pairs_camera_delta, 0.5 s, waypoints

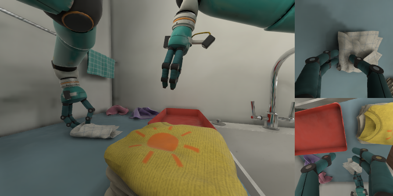R 76 -46 305, -15 96 22, -45 13 -88, 40, tips 0 -29 146, 12 28 147, -12 28 147. L -265 101 397, 22 97 8, 97 -23 9, 25, tips 0 22 145, 12 -21 146, -12 -21 146. Base. Head -3 3. Camera 157, 0 -100 -5

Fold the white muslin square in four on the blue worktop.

R: position x=+0 y=+0 z=+0 grip=+1 thumb thumb_x=+0 thumb_y=+0 thumb_z=+0 index index_x=+0 index_y=+0 index_z=+0 middle middle_x=+0 middle_y=+0 middle_z=+0 | L: position x=+24 y=-89 z=+7 rotation rx=-1.3 ry=-0.7 rz=+13.2 grip=+1 thumb thumb_x=+0 thumb_y=+1 thumb_z=+0 index index_x=+0 index_y=+0 index_z=+0 middle middle_x=+0 middle_y=+0 middle_z=+0 | head pan=+0.1 tilt=+0.1
